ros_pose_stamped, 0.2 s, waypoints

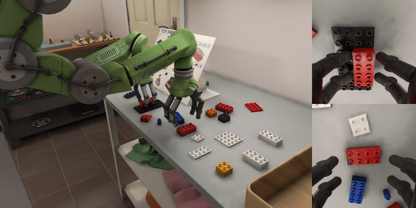R 433 -273 55, 0 1 -100, -96 28 0, 76, tips 18 -46 146, 18 46 146, -18 46 146, -18 -46 146. L 480 -21 27, 7 -2 -100, 26 97 0, 34, tips 19 25 146, 18 -25 146, -18 -25 146, -18 25 146. Base. Camera -128 -745 469, 61 66 -44, 71 -70 -7
right_pose: {position: {x: 0.4327, y: -0.2728, z: 0.0548}, orientation: {x: -0.601, y: 0.800, z: 0.001, w: 0.003}}
right_gripper: {position: 0.0757}
right_thumb: {thumb_x: 0.0184, thumb_y: -0.0459, thumb_z: 0.1464}
right_index: {index_x: 0.0184, index_y: 0.0458, index_z: 0.1462}
right_middle: {middle_x: -0.0184, middle_y: 0.0458, middle_z: 0.1462}
right_ring: {ring_x: -0.0184, ring_y: -0.0458, ring_z: 0.1462}
left_pose: {position: {x: 0.4803, y: -0.0213, z: 0.0269}, orientation: {x: 0.131, y: 0.991, z: -0.006, w: 0.036}}
left_gripper: {position: 0.0342}
left_thumb: {thumb_x: 0.0185, thumb_y: 0.0248, thumb_z: 0.1457}
left_index: {index_x: 0.0184, index_y: -0.0255, index_z: 0.1458}
left_middle: {middle_x: -0.0184, middle_y: -0.0249, middle_z: 0.1456}
left_ring: {ring_x: -0.0184, ring_y: 0.0248, ring_z: 0.1456}
base: {forward: 0.0000, left: 0.0000, turn_left: 0.000}

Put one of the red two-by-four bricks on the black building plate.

right_pose: {position: {x: 0.4325, y: -0.2721, z: 0.0543}, orientation: {x: -0.616, y: 0.788, z: 0.001, w: 0.003}}
right_gripper: {position: 0.0754}
right_thumb: {thumb_x: 0.0184, thumb_y: -0.0456, thumb_z: 0.1461}
right_index: {index_x: 0.0184, index_y: 0.0463, index_z: 0.1460}
right_middle: {middle_x: -0.0184, middle_y: 0.0463, middle_z: 0.1460}
right_ring: {ring_x: -0.0184, ring_y: -0.0463, ring_z: 0.1460}
left_pose: {position: {x: 0.4800, y: -0.0215, z: 0.0298}, orientation: {x: 0.131, y: 0.991, z: -0.008, w: 0.034}}
left_gripper: {position: 0.0458}
left_thumb: {thumb_x: 0.0185, thumb_y: 0.0302, thumb_z: 0.1467}
left_index: {index_x: 0.0184, index_y: -0.0315, index_z: 0.1468}
left_middle: {middle_x: -0.0184, middle_y: -0.0304, middle_z: 0.1466}
left_ring: {ring_x: -0.0184, ring_y: 0.0306, ring_z: 0.1466}
base: {forward: -0.0001, left: -0.0006, turn_left: 0.000}
